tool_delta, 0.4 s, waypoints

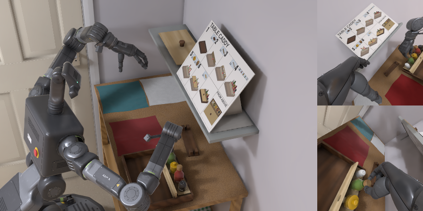R 84 1332 1302, 18 98 2, -11 0 99, 9, tips 16 29 124, 16 61 125, 7 46 63, -10 43 56, -22 42 51. L -94 1074 1543, 26 97 -3, -96 26 10, 96, tips 15 12 123, 21 -106 124, 4 -106 125, -13 -107 122, -28 -104 102. Base. Camera 1468, 1 64 77, 100 -2 0

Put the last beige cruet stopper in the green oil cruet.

R499500499500500500491t503522493i504478491m500500500r500500500l501500500 L500499501 B500500500
